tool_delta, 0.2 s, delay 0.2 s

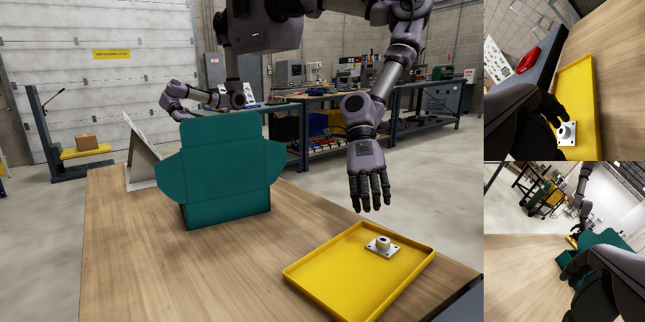R -224 234 1093, 10 95 -29, 72 -27 -64, 65, tips 15 7 125, 24 87 126, 5 87 126, -14 87 121, -37 88 109. L 260 290 566, 16 99 -6, 38 0 93, 56, tips 15 -11 124, 24 -82 125, 5 -82 125, -14 -82 121, -36 -83 109. Base. Camera 378, -2 30 95, 100 7 0

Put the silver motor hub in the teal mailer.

R500500500t500500500i500500500m500500500r500500500l499502499 L463439506499500490499t500501500i500500500m500500500r500500500l500501500 B500500500
